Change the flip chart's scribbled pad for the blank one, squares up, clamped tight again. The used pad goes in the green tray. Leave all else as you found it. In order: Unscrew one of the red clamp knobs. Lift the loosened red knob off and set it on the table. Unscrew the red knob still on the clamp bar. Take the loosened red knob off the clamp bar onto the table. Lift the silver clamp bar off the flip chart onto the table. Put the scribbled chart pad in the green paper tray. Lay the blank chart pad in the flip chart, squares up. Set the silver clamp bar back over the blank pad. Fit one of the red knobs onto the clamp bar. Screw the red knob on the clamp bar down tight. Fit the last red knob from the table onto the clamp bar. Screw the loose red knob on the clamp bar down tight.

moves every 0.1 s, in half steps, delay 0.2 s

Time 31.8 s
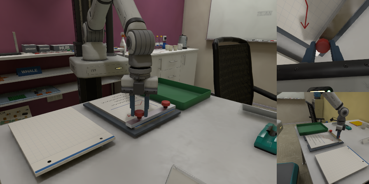C519 R496570384500600501600500501032e465456451

R500496500500386500500
R500496500500386500500
R500496500500388500500
R500496500500388500500
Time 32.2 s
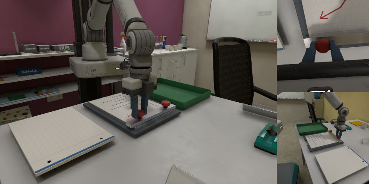C519 R496570384499600500566500575032e465456451

R500496500500386500500
R500496500500386500500
R500496500500386500500
R500496500500388500500
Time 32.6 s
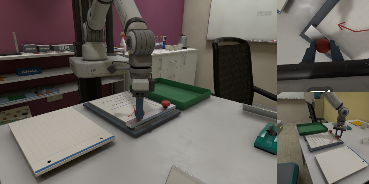C519 R496570384499600500487500599032e465455452

R500496500500388500500
R500494500500386500500
R500494500500386500500
R500494500500388500500
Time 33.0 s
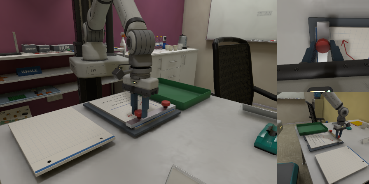C519 R496570384499600500418500557032e465455452

R500496500500396500500
R498502500500434500500
R498502502500476500500
hold
